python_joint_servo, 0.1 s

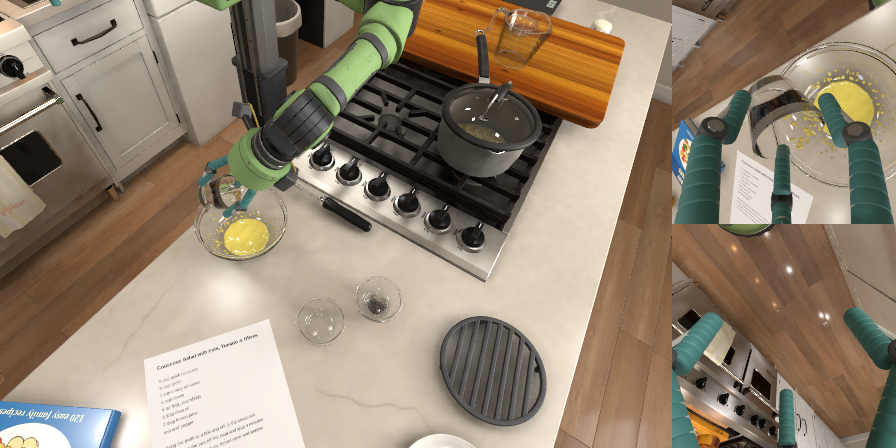R joints 114 9 -84 87 -67 101 -98, 412 34 1271, 0 0 -100, 0 100 0, 102. L joints -5 85 -2 91 121 -67 79, 438 408 1067, 28 -56 -78, -95 -5 -31, 63. Torso joints 855. Camera 691 776 1589, -49 -27 -83, -55 83 5
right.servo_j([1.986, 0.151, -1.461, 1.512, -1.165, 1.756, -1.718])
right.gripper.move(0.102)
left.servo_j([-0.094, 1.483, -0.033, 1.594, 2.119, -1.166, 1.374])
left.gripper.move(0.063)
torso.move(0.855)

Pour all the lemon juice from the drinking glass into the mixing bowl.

left.servo_j([0.093, 1.505, -0.150, 1.569, 1.922, -1.338, 1.426])
left.gripper.move(0.043)
